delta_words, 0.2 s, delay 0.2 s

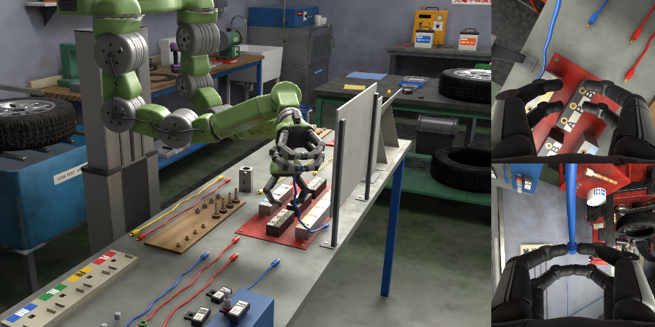R 131 385 1071, 11 39 -92, 99 1 13, 9, tips 17 -13 131, 18 12 130, -18 5 131, -18 -5 131. L 123 625 1378, 1 95 -32, -100 0 -4, 27, tips 18 21 131, 18 -22 131, -18 -22 131, -18 22 131. Base. Camera 720, 0 34 94, 100 -1 0

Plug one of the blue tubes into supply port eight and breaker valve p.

R right 16 up 88 near 16 tipnear 5 ccw 10 tipright 1 close 9t501520485i500472478m500471475r500528474 L left 21 down 6 near 40 tipnear 1 open 1t500500499i500500500m500500500r500500500 B500500500
